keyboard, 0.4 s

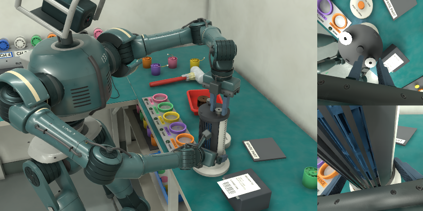R 175 809 1006, 50 47 73, 82 0 -57, 107. L 187 606 976, 0 100 1, 77 1 -64, 32. Base. Camera 871, -1 52 86, 100 2 0

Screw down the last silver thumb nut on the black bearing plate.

R> x8 L> q1 x11
